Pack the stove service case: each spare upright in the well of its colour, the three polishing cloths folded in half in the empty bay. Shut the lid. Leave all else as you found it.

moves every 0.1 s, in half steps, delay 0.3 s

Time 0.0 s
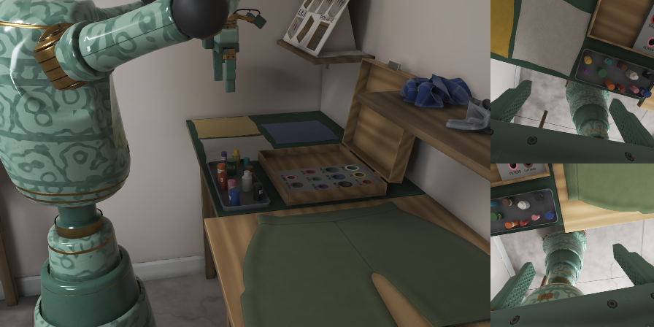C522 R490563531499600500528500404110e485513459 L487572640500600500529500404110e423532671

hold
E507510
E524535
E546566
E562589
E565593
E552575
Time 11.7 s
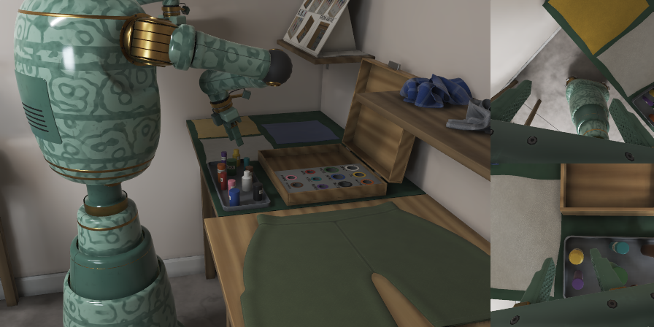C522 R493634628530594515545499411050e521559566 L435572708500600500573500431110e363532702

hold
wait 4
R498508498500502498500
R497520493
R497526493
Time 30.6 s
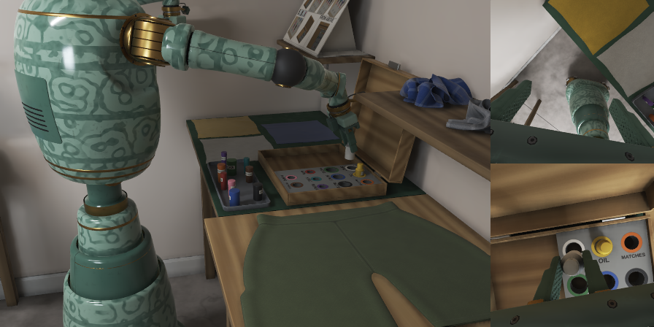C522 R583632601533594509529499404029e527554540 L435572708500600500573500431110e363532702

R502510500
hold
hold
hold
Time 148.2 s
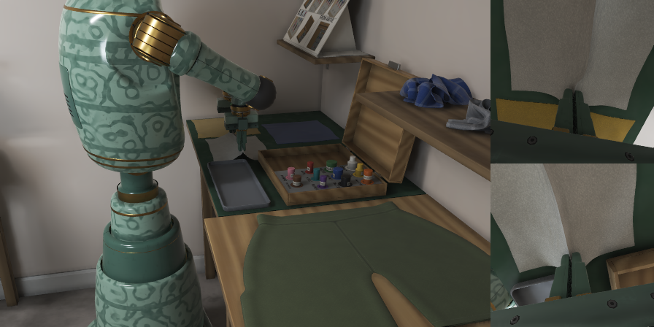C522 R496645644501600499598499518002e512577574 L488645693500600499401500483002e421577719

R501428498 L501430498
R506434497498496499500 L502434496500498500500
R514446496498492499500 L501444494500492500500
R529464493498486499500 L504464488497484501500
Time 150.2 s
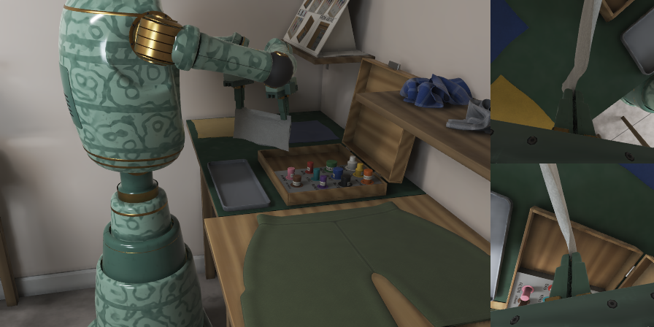C522 R535618639513599496563495577002e522561569 L496617671504599490437495423002e435565720

R549500506502472492500 L525500461497470496500
R546498506502472492500 L528500460497472496500
R545500505502472492500 L529500459496472495500
R546500506504472493500 L530498459497470494500
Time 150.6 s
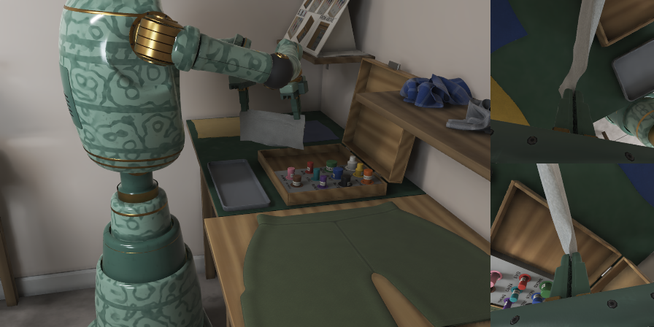C522 R545618640517599500545492589002e522561568 L501617663508599488455493411002e441567716

R544500507504472493500 L532498460498470495500
R542498506505472491500 L533500459497472496500
R541498508506472492500 L533500459497472496500
R537498506505474494500 L531500462498474495500
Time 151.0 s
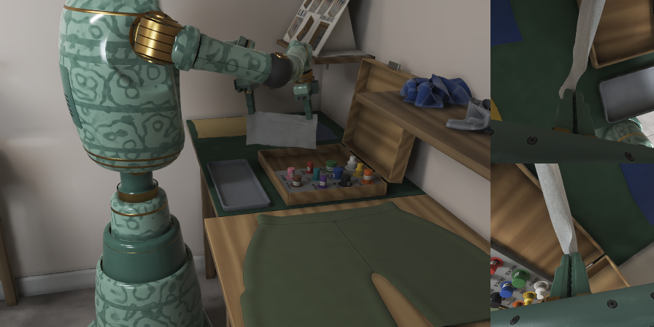C522 R555618641521598506526489596002e521561569 L507617654514598489475493404002e447569711

R533500506505476496500 L530500464498476495500
R529498506503478495500 L528498467500476496500
R526498507503480495500 L527498469499478497500
R522498505505482496500 L526498473499482497500
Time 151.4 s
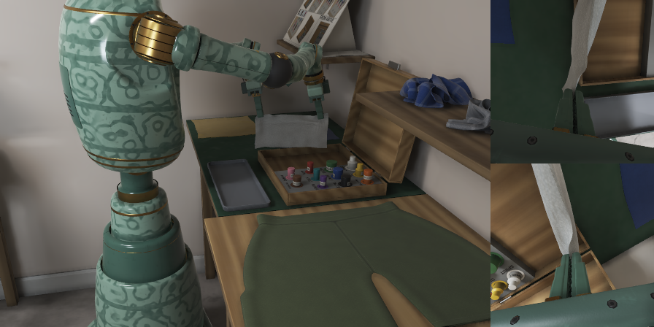C522 R565618643523596514503485599002e521561570 L515617645519598491497492400002e456569703

R520500504505484496500 L522500475499484497500
R519500503504486497500 L520500479500484496500
R513500505503486499500 L516500482499486497500
R512498504501490498500 L513498484499490497500
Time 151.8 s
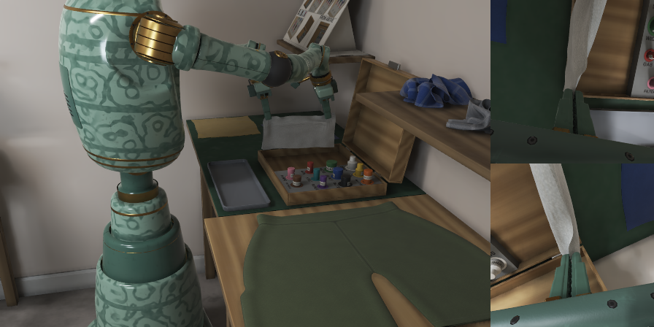C522 R570618644523595519490483598002e521561571 L521617640522597494510491401002e461569698

R508498502502492496500 L511498488499492497500
R504498502 L506498492
L502500496500498500500
hold
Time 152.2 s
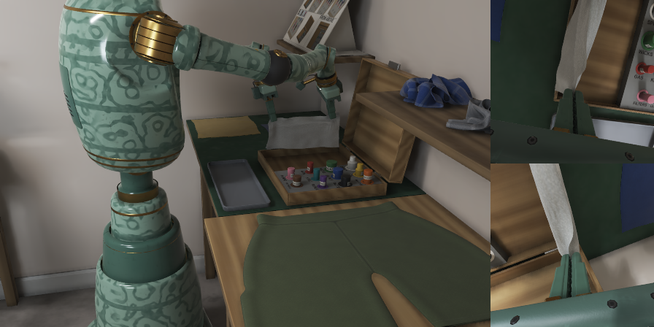C522 R573619645522595523481481596002e520560573 L525617636525597496519491402002e464569694

R500498500500498500500
hold
L500498500500498500500
hold
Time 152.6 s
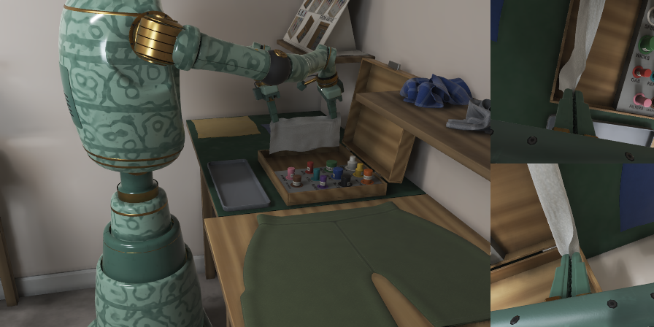C522 R574619645522594524479481596002e520560573 L526617635525597496521491403002e465569693

hold
hold
hold
R498500499
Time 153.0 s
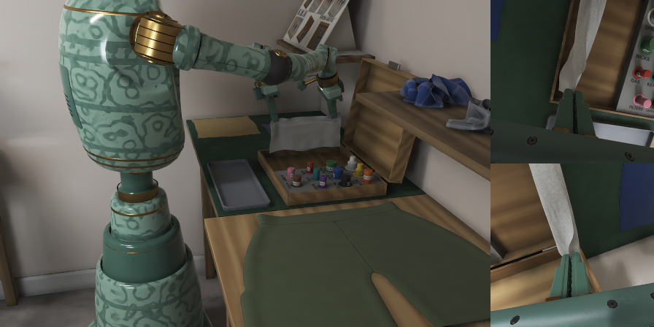C522 R574619645522595524478481596002e520560573 L526617635525597497522491403002e465569692

hold
hold
hold
hold
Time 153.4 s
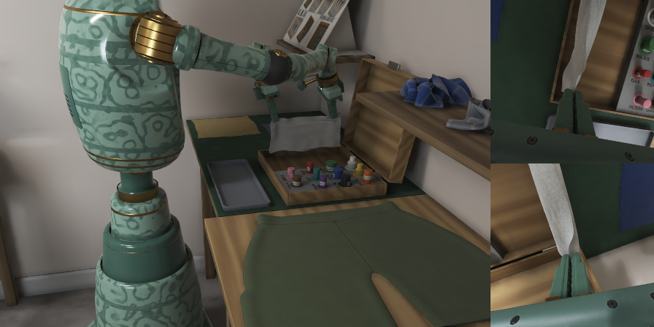C522 R574619645522595524478481596002e520560573 L526617635525597497522491403002e465569692

hold
hold
hold
hold
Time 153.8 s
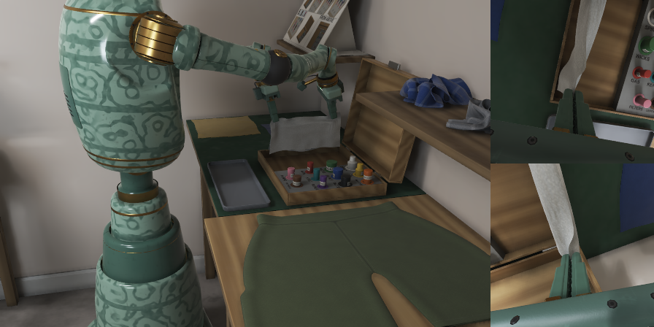C522 R574619645522595524478481596002e520560573 L526617635525597497522491403002e465569692

hold
hold
hold
hold
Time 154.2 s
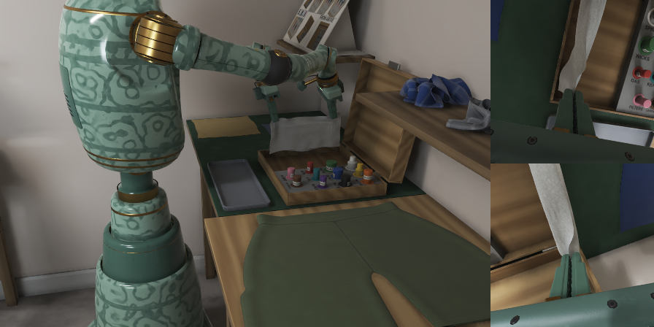C522 R574619645522595524478481596002e520560573 L526617635525597497522491403002e465569692

hold
hold
hold
hold
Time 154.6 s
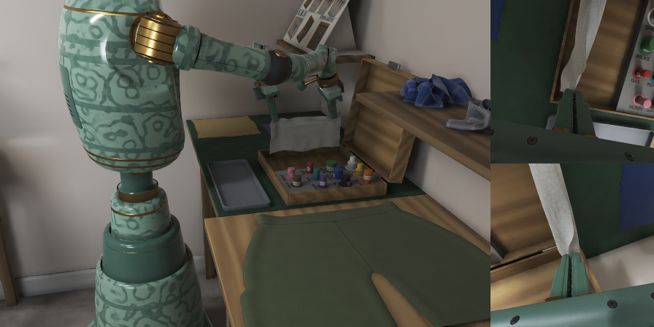C522 R574619645522595524478481596002e520560573 L526617635525597497522491403002e465569692

hold
hold
hold
R499508502500502500500 L498508499502502501500
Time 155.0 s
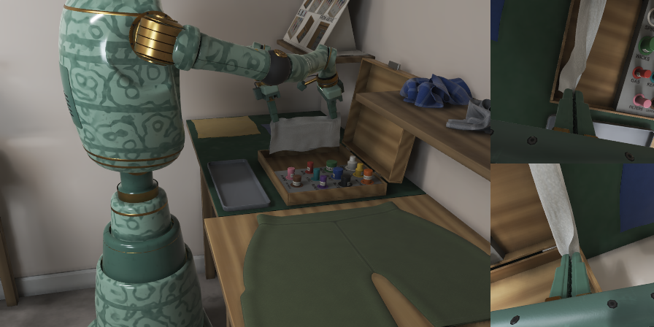C522 R574619645522595524478481596002e520560573 L526617635525597497522491403002e465569692

R497518501 L496520498e497516492
R498526499500500500500 L497528496504500502500e498520487
R501530494500498500500 L500528491
R503526486 L502524483503498504500
R504522475501498503500 L504522475
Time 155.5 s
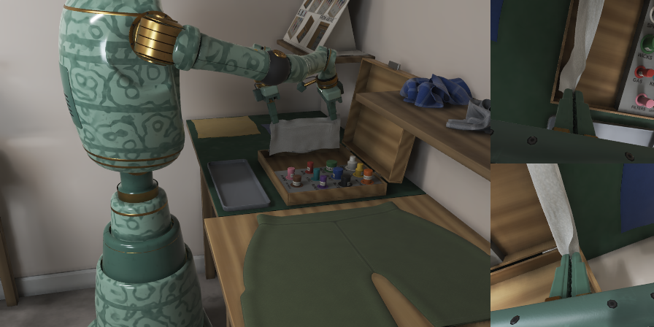C522 R574621645522595524479481596002e519561574 L525620634525597497521492403002e465571691

R505520469 L505522469501500503500
R505520469 L505522469501500503500
R506520471499500502500 L504520471501500503500
R505524473 L504522471501500503500
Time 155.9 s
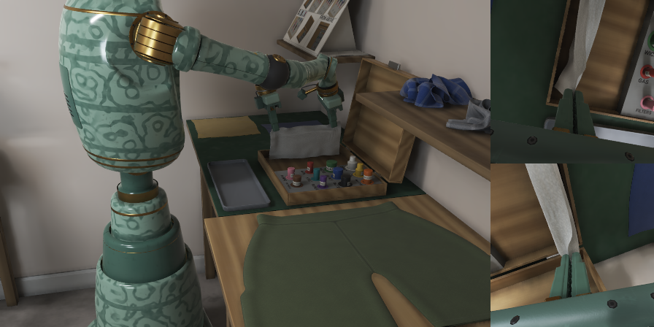C522 R574627641520595524478480596002e520564570 L526625631523597499522494403002e467574685

R505524473 L505526473503500504500
R505526473 L505528473
R505528473 L503528472502500501500
R505528473499500502500 L502526474502500501500
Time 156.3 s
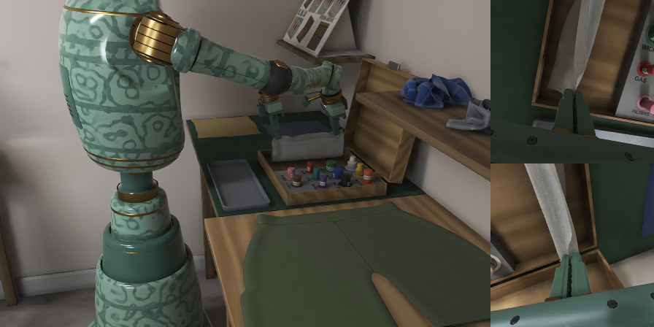C522 R575632636519595524479480596002e520566567 L528629625521598500522495402002e468575680

R504526475499498502500 L504526475501500503500
R504526475 L504528475501500503500
R505528473 L503528472501500503500
R505526473499500502500 L503526472501500503500
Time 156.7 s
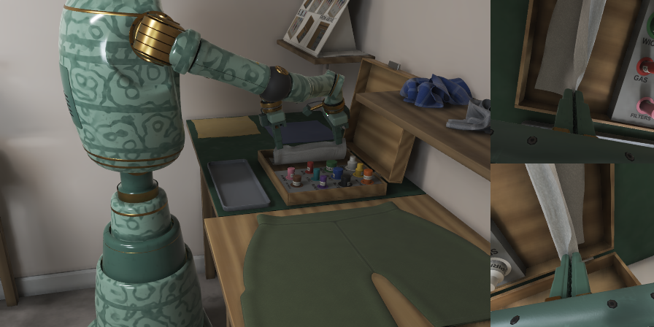C522 R577638630518595524479481596002e520570563 L529636619519598501522497402002e470578671

R504526475 L504526475
R503526477 L503526477502500501500
R505524478 L502524479
R505518482 L503518481502500501500
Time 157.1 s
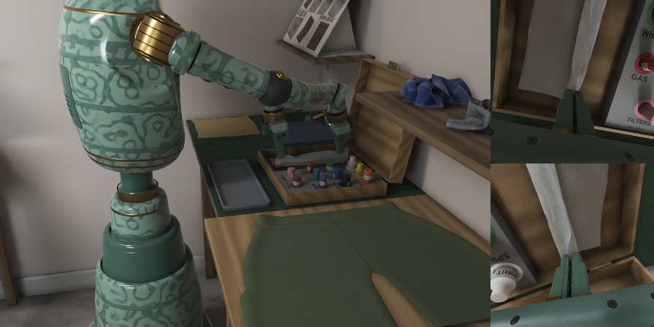C522 R578643625518596523478481596002e520572562 L530641614517599502521498402002e471579665

R503514486 L501516485
R501512489499500502500 L499512488
R501506494 L499508493
hold
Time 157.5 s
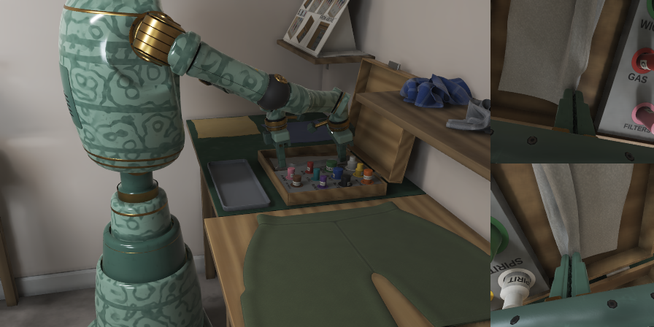C522 R579649620517596523478481596002e519574560 L531646609516599503521500402002e471580658

hold
hold
R497490505501498498500 L499490506499498502500
R496480512502498496500 L498482512
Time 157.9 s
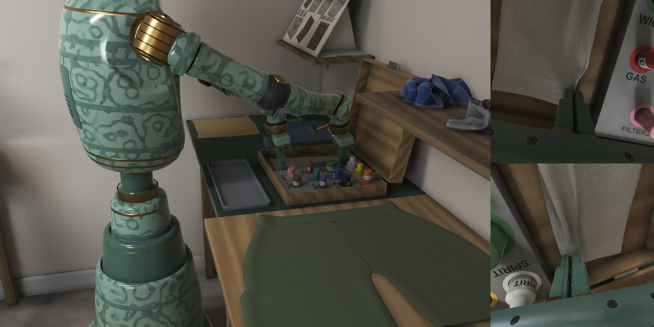C522 R579650619516596523479481596002e519574561 L531648608516599503521500402002e471580655

R496472516 L496474516
R495466518504500497500 L497468519
R494464520 L497462523499500497500
R495462522 L495462522
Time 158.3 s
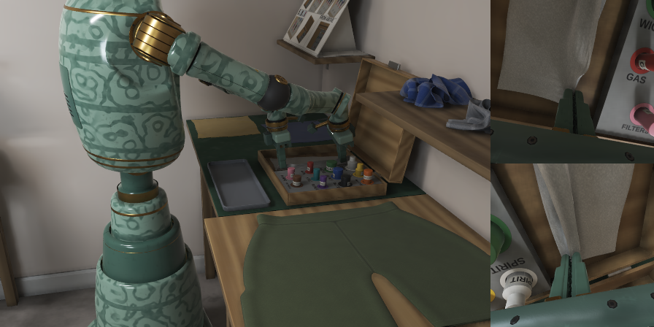C522 R579647621517596524478480595002e519573559 L531645610515599503522500402002e471579659

R495460522501500498500 L494462524
R494460524502500496500 L497462523500498500500
R493464521 L495462522498498499500
R492464523503500499500 L492464523499500497500
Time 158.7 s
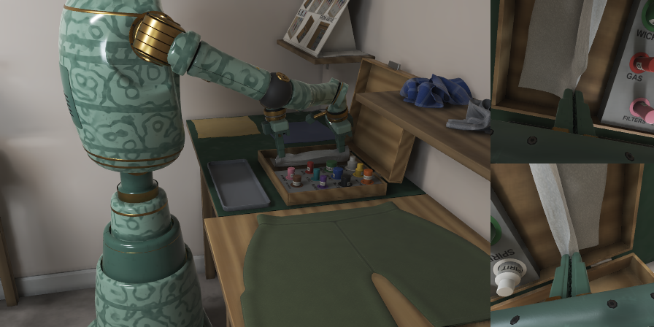C522 R578639626519595525478479595002e521571559 L530637615517599502522499402002e471578666

R490464527e508482506 L492466528499500497500
R488466527e506480510 L490466528499500497500
R488468527501500498500 L490466528499500497500
R488466527 L488466527
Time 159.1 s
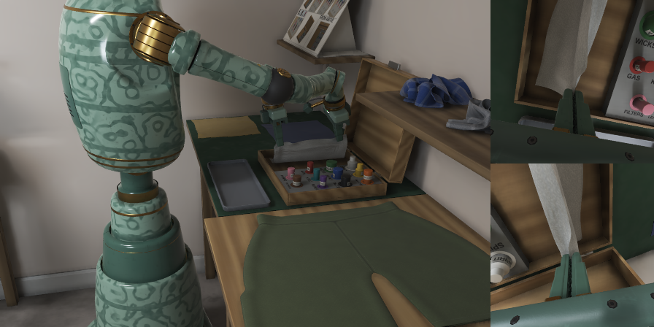C522 R576631631520594527478478595002e522568559 L529630620518598501522497403002e470575674

R488466527503500499500 L490468528498500499500
R488466527 L490468528497500496500
R487470529503500499500 L489470530
R486474531503500499500 L486474531499500497500
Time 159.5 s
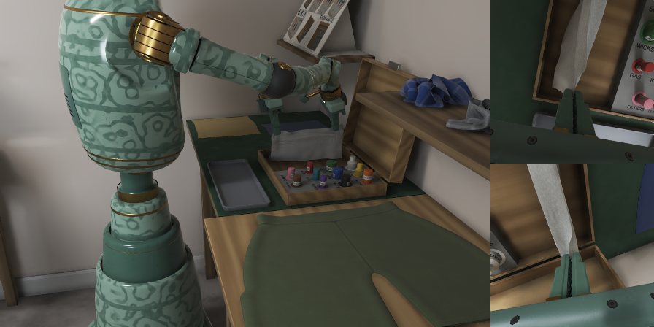C522 R574624637521594527478477595002e522565562 L526623626520598500522496403002e469573682

R485478533504500497500 L485478533
R484482535505500498500 L484482535499498497500
R482486538 L483486536
R482492538503500499500 L482492538498500499500
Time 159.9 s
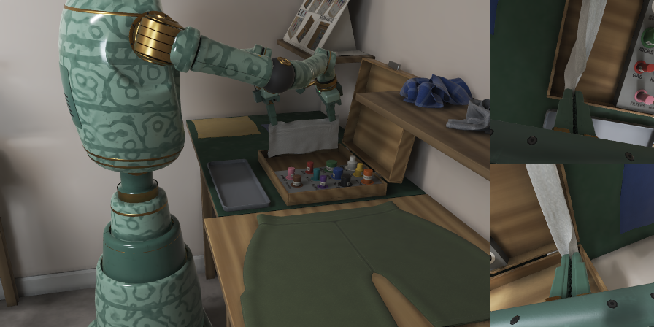C522 R571619643522593529478476594002e522563565 L524617633522598499522494403002e466571690

R484498539503500499500 L484500539
R485506537 L487506538
R489514530 L489516530
R492524519 L492524519
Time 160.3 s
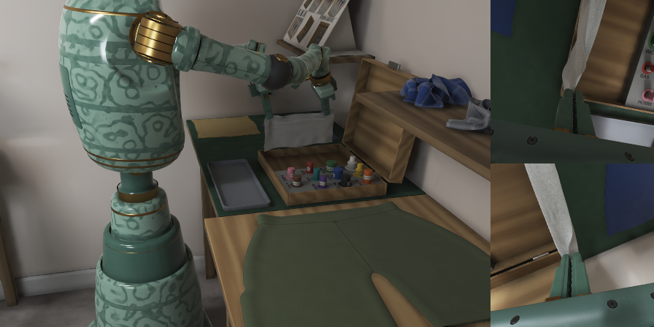C522 R568617651522592531478474594002e521562570 L520616640523597498522493403002e462570696

R498530504 L498532504
R503534490 L503534490502500501500
R508534480 L507534479
R512530473 L509530471501498503500
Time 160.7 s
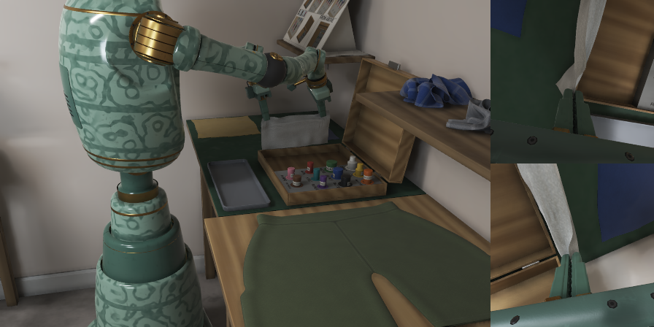C522 R566621656522592531478473594002e518563576 L519620645523597498522493403002e458571700

R512526468 L512526468503498504500
R513524466497498501500 L513524466
R515522467496498503500 L513524466502500501500
R515522467496500503500 L513524466
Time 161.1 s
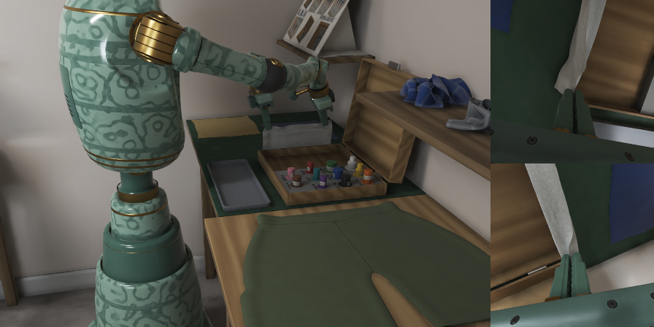C522 R568628652522592531478473594002e517566575 L521627641521598499523494403002e459575696

R515522467497500501500 L513522466501500503500
R514524465497500501500 L514522465
R514524465496498503500 L513522466
R513522466 L511524465500500500500
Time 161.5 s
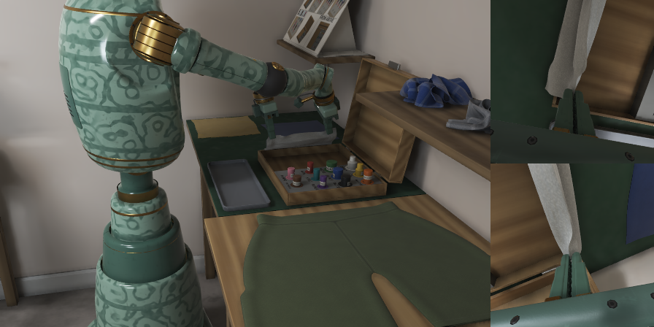C522 R571633645521593529478475594002e518568571 L524632633520598500523496403002e463577688

R511522467497500501500 L510524464501500503500
R511522465 L510522464
R512522464497500501500 L510522464
R511522465 L510524464500500500500
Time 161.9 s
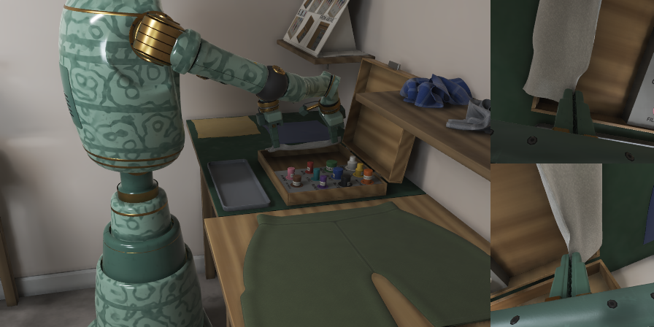C522 R574639637519594528477477595002e518570569 L527637626518598501523497403002e466579680

R509522466 L509522466502500501500
R510522464497500501500 L508520463501500503500
R510520464 L505520464501500503500
R507516470499498502500 L504518466
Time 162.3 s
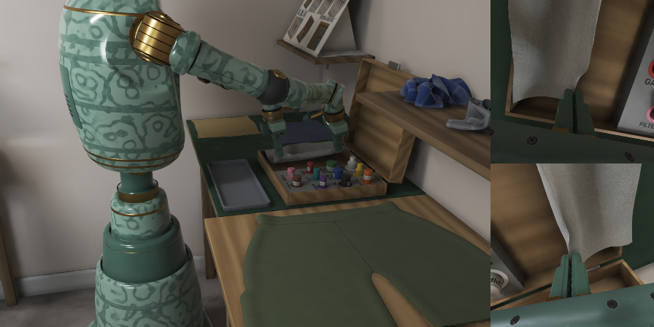C522 R577644629518595526478478595002e518572564 L530643618517598502522498403002e469581668

R506514471 L506514471502500501500
R505512473497500501500 L504510475
R504510480 L502508479
R503506486 L501508485499500502500
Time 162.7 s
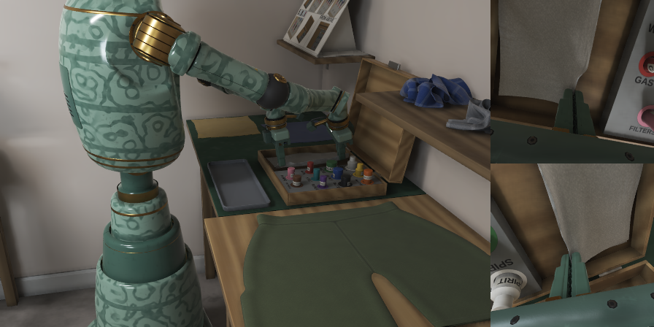C522 R579648623517595525477479595002e518573562 L531646612516599503522499402002e470581661

R502504492
R499500497 L500500496
hold
hold
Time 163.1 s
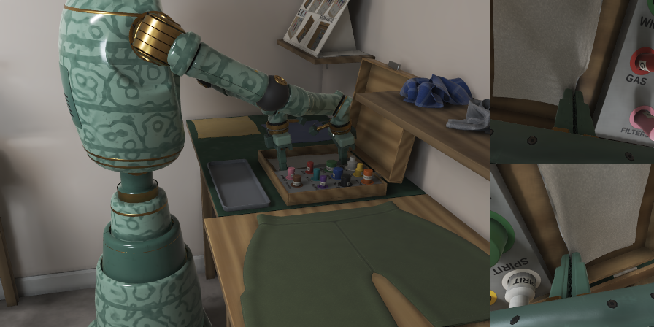C522 R579650619517596524478480595002e519574560 L532648608515599503522500402002e470581654

hold
R500500500500500500511 L499500502500500500511
hold
R500498500
hold
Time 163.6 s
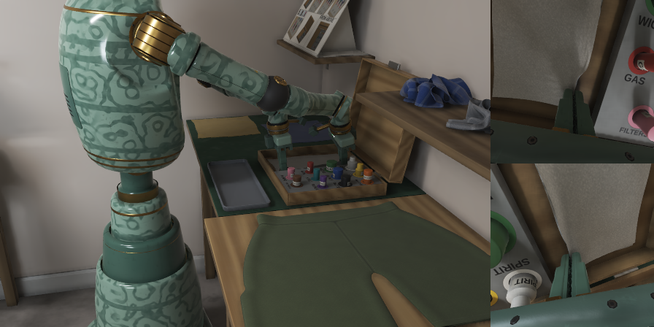C522 R579650619517596524478480595002e519574560 L532648607515599503522500402002e471580654

hold
hold
R499494493 L500494491
R501488485 L502488483
R501482480e511492470 L504480480
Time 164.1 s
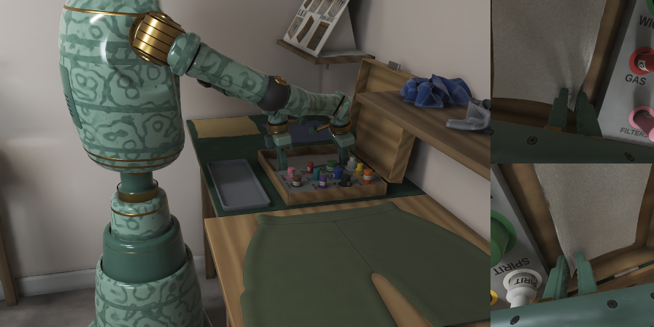C522 R579650619517596524478480595013e519574560 L532648608515599503522500402013e470581654

R501476485500500500503e511490470 L503476481500500500503
R500472491 L503472490
R499472497 L501470498
R499468502 L499468502
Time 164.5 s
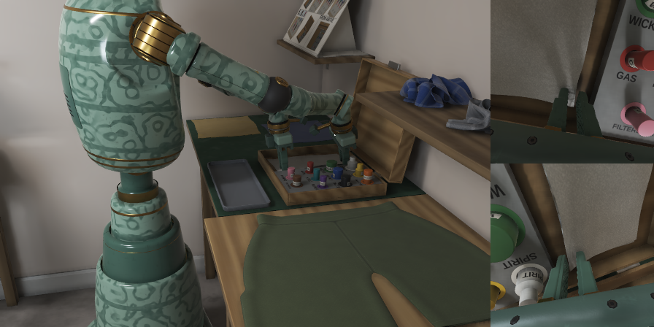C522 R580648616517596524478480595013e520574556 L532646605515599503522500402013e471579652

R496468503500498500504 L498468504500500500504
R496468503 L500468504
R496468503500500500500 L497468505500500500505
R488470501500504500500 L487474520500506500500
